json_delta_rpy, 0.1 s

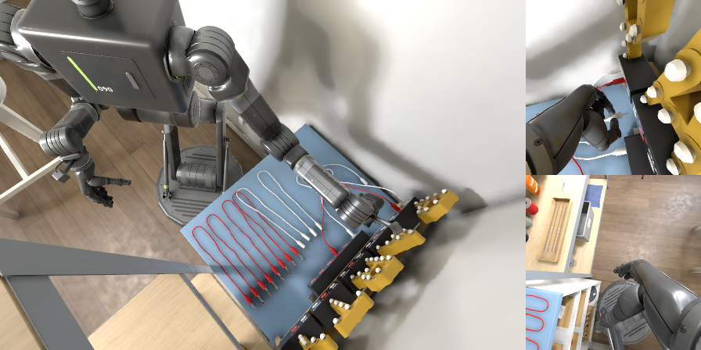R 263 -88 122, 4 69 -72, 53 -62 -58, 96, tips 15 -12 123, 21 106 124, 4 106 125, -13 107 122, -28 104 102. L 242 741 101, 28 29 -92, 85 -51 10, 1, tips 17 -34 107, 19 -55 108, 6 -45 63, -10 -43 56, -22 -41 51. Base. Camera 449 380 940, -35 -1 -94, -11 99 3

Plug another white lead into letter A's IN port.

{"left": {"position": {"x": 1.5, "y": 2.5, "z": -0.2}, "rotation": {"roll": -0.3, "pitch": 0.3, "yaw": -0.8}, "grip": 0.00}}
